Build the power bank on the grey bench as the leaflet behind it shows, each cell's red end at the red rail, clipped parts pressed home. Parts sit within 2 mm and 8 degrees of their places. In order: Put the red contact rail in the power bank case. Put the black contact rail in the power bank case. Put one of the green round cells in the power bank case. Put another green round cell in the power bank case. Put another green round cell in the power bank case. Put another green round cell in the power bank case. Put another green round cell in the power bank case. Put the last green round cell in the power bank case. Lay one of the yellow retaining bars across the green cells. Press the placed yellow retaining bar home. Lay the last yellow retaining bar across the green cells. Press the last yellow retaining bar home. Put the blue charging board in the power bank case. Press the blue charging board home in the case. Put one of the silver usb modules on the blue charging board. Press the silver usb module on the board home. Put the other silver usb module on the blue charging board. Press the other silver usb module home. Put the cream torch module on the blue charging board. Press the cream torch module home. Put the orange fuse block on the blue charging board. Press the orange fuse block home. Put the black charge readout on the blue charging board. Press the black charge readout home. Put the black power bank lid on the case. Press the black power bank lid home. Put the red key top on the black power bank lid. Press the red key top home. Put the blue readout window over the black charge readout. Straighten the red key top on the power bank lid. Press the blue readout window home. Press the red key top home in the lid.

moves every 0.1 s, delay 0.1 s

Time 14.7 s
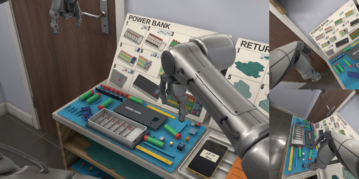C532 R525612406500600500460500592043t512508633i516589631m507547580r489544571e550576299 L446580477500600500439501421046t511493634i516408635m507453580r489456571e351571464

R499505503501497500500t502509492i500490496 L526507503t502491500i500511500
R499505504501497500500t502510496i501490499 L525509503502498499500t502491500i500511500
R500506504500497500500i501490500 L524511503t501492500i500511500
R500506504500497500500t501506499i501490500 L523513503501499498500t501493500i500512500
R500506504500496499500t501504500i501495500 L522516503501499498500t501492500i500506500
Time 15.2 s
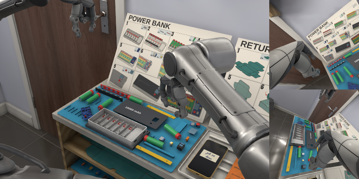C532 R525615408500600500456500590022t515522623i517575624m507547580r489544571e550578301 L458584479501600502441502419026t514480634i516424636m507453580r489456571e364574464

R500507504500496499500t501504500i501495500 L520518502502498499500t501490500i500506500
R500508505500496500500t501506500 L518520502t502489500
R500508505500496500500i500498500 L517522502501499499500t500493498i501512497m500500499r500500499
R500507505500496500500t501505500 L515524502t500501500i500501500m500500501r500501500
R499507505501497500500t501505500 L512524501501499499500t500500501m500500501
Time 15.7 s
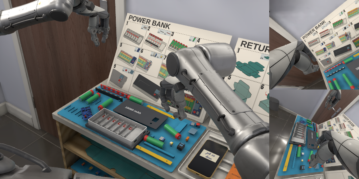C532 R526620411500600500449500586010t516531622i519566624m507547580r489544571e549580305 L471595481502600503444504418005t516466634i517436635m507453580r489456571e372580463

R500507504501497500500t500504499i500495498m500500499r500500499 L510525501t500496499i500502499m500501500
R500507504500496500500t500501500i500499500m500500501r501500500 L508526501t502481494i503517493m500500497r500499498
R500506504500497499500t500501500m500500501r500500501 L507527500t501498500i500498500m500500499r500499500
R499505504500497499500i500502501m500500501r500500501 L505527500501499499500r500500501e502513496
R500505503500497500500 L504527500
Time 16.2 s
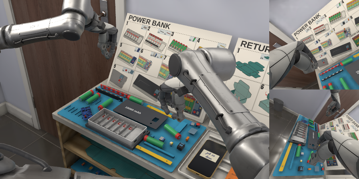C532 R526624414500600500444500583004t517535622i519564623m507547580r490544571e548583308 L477608482503600504444505417000t517458632i519445632m507453579r489456570e376588460

R500505503500497500500 L503527500m500500501
R499504503500498500500 L502528499
R499504503500498500500 L500528500
R500503502500498500500 L500525500
R500503502500498500500 L500522499
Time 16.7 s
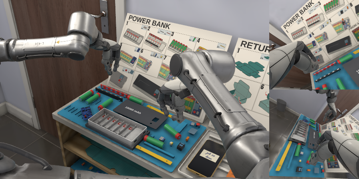C532 R526627416500600500440500580004t517536622i519566624m507547580r489544572e547584311 L479624483503600505445506417003t516464634i517435635m507453580r489457572e375596458

R499502502 L500519499
R499502502501499499500 L499517499
R499502501501499499500 L499514499
R499502500500499500500 L499511500
L499508500e501502499
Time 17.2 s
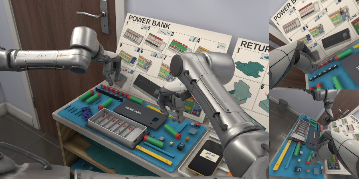C532 R527629417500600500437500578004t517536622i519566624m507547580r489544572e547585312 L479636483503600505445506417003t516464634i517435635m507453580r489457572e375602456

R499500501500499500500 L499506499e501501500
L499503499
hold
hold
hold
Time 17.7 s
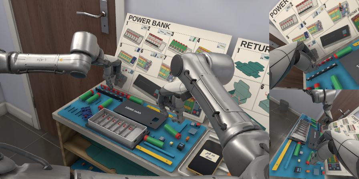C532 R526630418500600500436500577004t517536622i519566624m507547580r489544572e547586313 L479639483503600505445506417003t516464634i517435635m507453580r489457572e374603455

hold
hold
L499498499
hold
L499498499
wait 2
L498503500
L497507500
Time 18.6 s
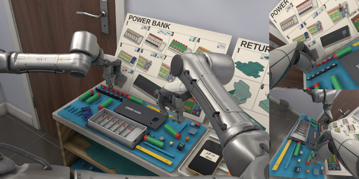C532 R527630418500600500436500577004t517536622i519566624m507547580r489544572e547586313 L479639483503600505445506417003t516464634i517435635m507453580r489457572e374602455

L498509499
L499508499
L499506499
L499503499
L499501499
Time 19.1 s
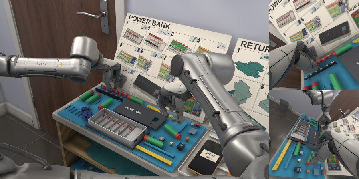C532 R527630418500600500436500577004t517536622i519566624m507547580r489544572e547586313 L479643483503600505445506417003t516464634i517435635m507453580r489457572e374605455

L499501499
hold
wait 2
L500499500t501496500i500502500
L501499501t501495500i500503500
Lt501495500i500504500
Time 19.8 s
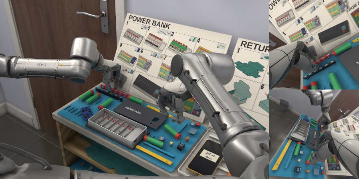C532 R526630418500600500436500577004t517536622i519566624m507547580r489544572e547586313 L479644483503600505445506417003t516463634i517436635m507453580r489457572e374605454

Lt501496500i500504500
Lt501496500i501504500
Lt500501500i500503500
Lt500496498i500504498m500500499r500500499
Lt501491497i501508497m500500497r500500497
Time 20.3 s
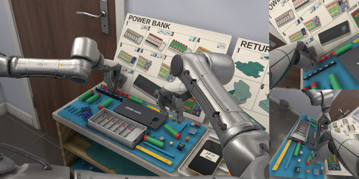C532 R526630418500600500436500577004t517536622i519566624m507547580r489544572e547586313 L479644483503600505445506417000t517458635i517439636m507453580r489457572e374605454

Lt502486495i502511496m500500496
Lt501487495i502510496r500500497
Lt501487496m500500497r500500497
Lt501488496i502511496m500500497r500500497
Lt501488496m500500497r500500497
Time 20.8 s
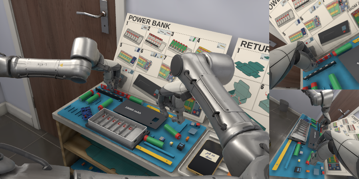C532 R526630418500600500436500577004t517536622i519566624m507547580r489544572e547586313 L479644483503600505445506417000t517457634i518441635m507453576r489457568e374605454

L499498499t501488496m500500497r500499497
L499497499t501488496m500500497r500499497
L499496500
L500493499t501488496m500500497r500499497
L500487497
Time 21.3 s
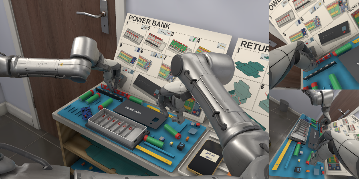C532 R527630418500600500436500577004t517536622i519566624m507547580r489544572e547586313 L479643483503600505445506417000t517457634i518441635m507452572r489456563e374605454

L500482493t501488496m500500497r500499498
L502481482
L503482470t501488496m500499498r500498499e509496500
L505485460e513498498
L507489455
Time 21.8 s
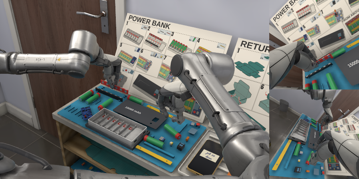C532 R526630418500600500436500577004t517536622i519566624m507547580r489544572e547586313 L480635476504600505445506417000t517457634i518441635m507452568r489454560e376603455

L507494452
L507497451
L506500452
L506502456e521508490
L505504463e518507491
